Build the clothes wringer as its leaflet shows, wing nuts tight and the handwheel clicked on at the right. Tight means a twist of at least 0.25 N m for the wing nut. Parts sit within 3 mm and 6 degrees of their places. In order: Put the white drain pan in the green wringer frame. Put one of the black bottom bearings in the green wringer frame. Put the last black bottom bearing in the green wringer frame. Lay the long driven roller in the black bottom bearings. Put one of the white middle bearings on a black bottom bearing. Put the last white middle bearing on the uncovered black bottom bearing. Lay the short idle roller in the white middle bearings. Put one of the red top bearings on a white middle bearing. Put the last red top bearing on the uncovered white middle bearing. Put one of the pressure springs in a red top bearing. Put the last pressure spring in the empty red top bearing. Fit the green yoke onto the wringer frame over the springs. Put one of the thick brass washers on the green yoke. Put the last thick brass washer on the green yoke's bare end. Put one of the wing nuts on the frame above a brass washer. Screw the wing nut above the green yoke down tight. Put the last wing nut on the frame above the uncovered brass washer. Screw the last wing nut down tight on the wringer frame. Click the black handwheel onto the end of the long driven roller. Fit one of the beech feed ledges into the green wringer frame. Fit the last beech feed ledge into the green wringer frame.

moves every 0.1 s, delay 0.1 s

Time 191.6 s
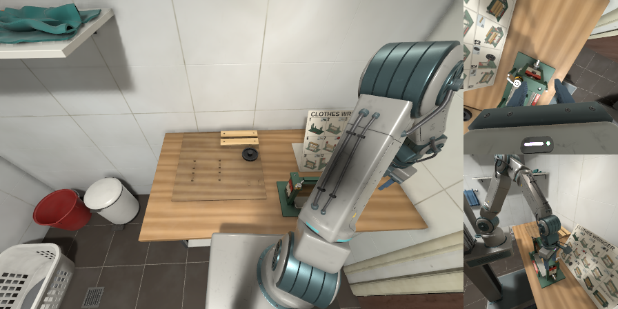C552 R631652340502600501554500416056e566538318

R487500514499489500500
R494500520500489500500
R502500523500489501500
R511500523500489500500
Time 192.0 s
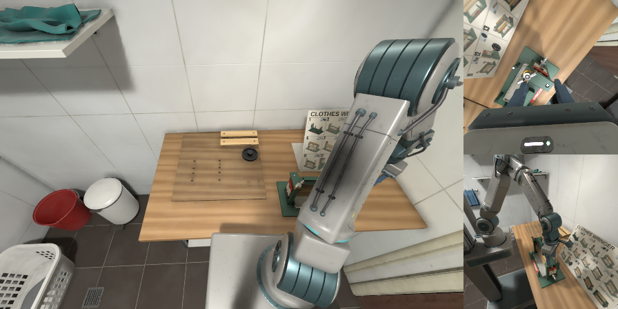C552 R627652345502600500566499425055e563537318

R519500519500489500500
R524500513501490500500
R522500502501490500500
R519499493500490500500
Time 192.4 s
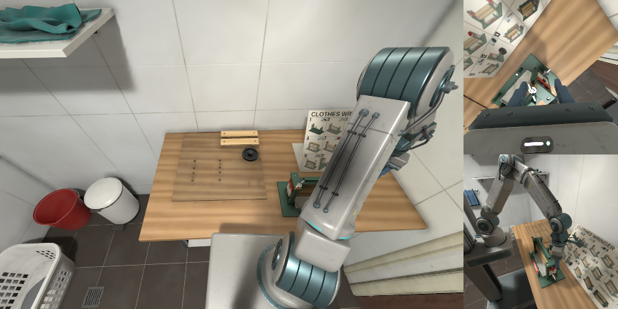C552 R634652351501600500576499435056e568541321

R513499486500489499500
R506499481500490499500
R497500480500490500500
R489500483500489500500
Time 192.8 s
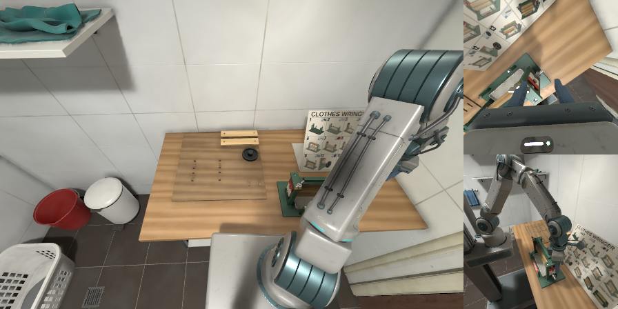C552 R638652346501600500585499447056e572540319

R484500490499489500500
R482500498500489500500
R483500509500489500500
R486500517499489500500
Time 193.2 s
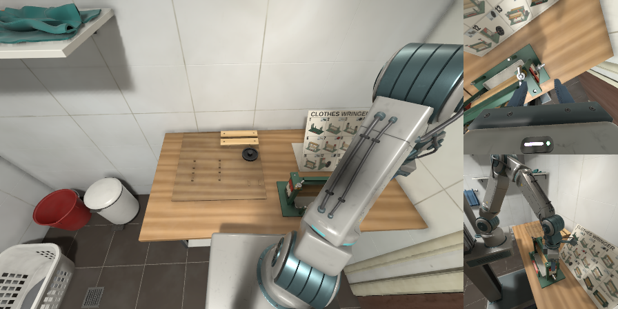C552 R632652343501600500592499460055e570537315

R492500524499489500500
R500500527500489501500
R509500525501489501500
R515500521501489500500
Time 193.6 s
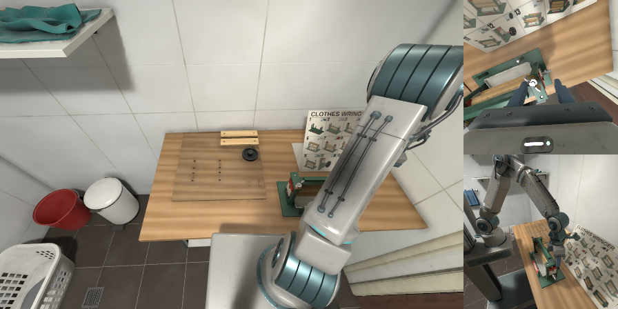C552 R630652352501600500597499475056e569538317

R518499510500490500500
R518499501500490500500
R518500492500490499500
R514500484500489499500
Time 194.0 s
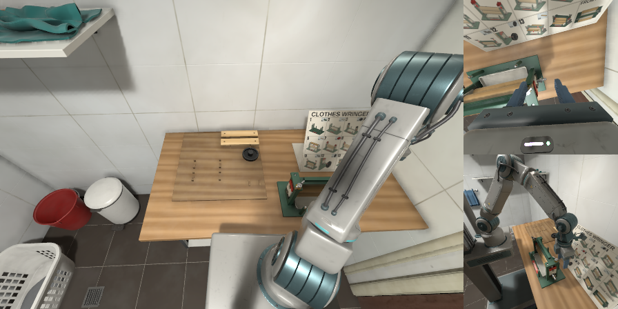C552 R637652355500600500599500489057e574542319

R505500480500489500500
R497500479500489500500
R490500483500490500500
R484499491499489500500
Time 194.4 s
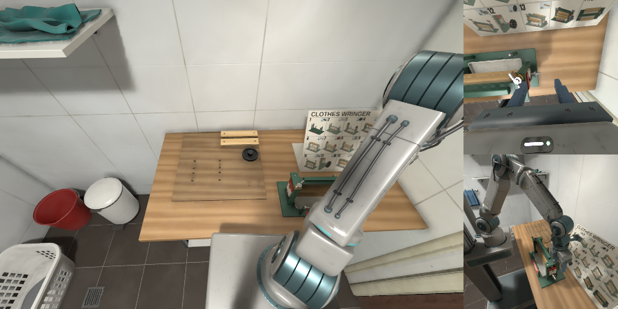C552 R638652348501600500600499504056e576540315

R481500502499489500500
R480500508499490500500
R478501506500493500500e488495502
R478501502
